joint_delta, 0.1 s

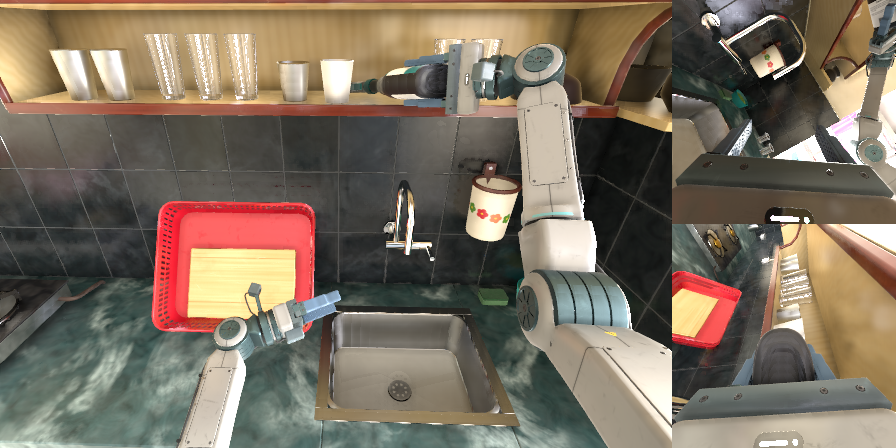R joints 78 5 58 67 -77 56, 852 -118 873, 51 85 -12, 15 5 99, 58. L joints 26 -2 78 90 -65 158, 709 30 452, 39 -91 13, -55 -11 83, 91. Torso joints 940. Head 2 29. Camera 150 3 960, 87 3 -49, 3 -100 0

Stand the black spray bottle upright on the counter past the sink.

R459521610490496567493 L529506513433449521500
